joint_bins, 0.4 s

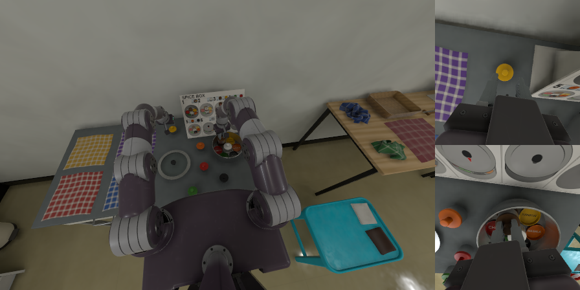R joints -6 61 19 62 0 38 -10, 557 -134 887, 0 0 -100, 28 -96 0, 18. L joints 1 75 -2 62 7 19 -11, 694 193 923, 44 -3 -90, -6 -100 0, 40. Torso joints 813. Base. Head -10 58. Camera 13 -12 1674, 52 -9 -85, -17 -99 0

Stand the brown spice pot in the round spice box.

128 142 127 118 128 124 128 31 128 128 128 128 128 128 128 108 128 128 128 128 128 128
